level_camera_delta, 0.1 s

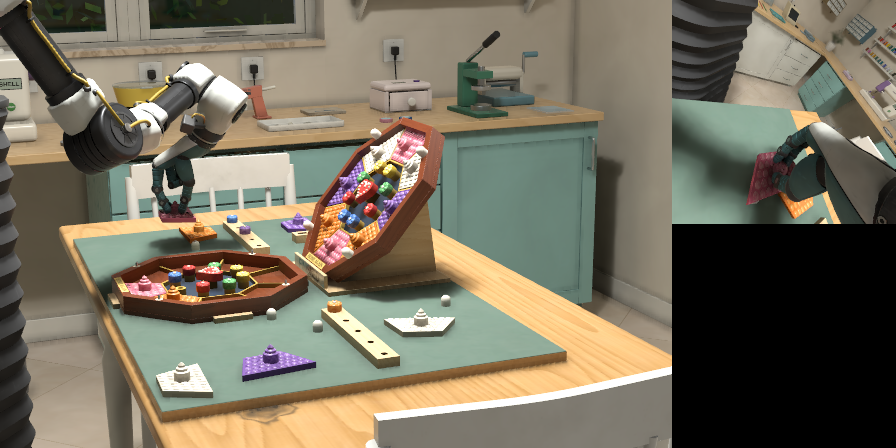R -310 453 2042, 0 100 0, -92 0 38, 12, tips 15 32 124, 25 57 126, 6 61 125, -10 40 60, -21 39 54. Base. Camera 1331, 0 24 97, 100 2 0

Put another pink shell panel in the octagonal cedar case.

R536500453500499500488t502514496i498493498m500494497r500501499l500501499 B500500500
